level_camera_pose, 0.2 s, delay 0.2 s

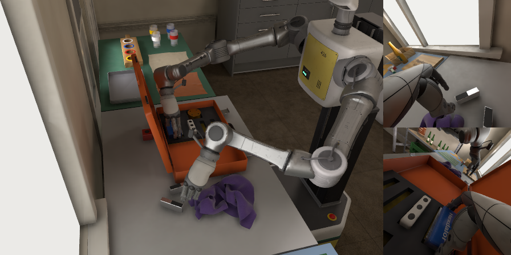R -74 891 1132, 0 100 -1, 23 -1 -97, 101, tips 9 -10 132, 26 107 136, 7 108 136, -11 47 60. L -14 847 720, -25 97 8, 35 1 94, 20, tips 14 -25 134, 17 -77 135, 7 -47 81, -11 -43 72. Base. Camera 938, 0 62 79, 100 0 0
R482723533500600499523499403101t500500500i500500500m500500500r500500500 L497712430475597508535501594020t500500500i500500500m500500500r500500500 B500500500

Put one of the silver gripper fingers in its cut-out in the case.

R481723533500600500524500403097t500504501i499498499 L496712430475597508535501594020i500501500r500501499
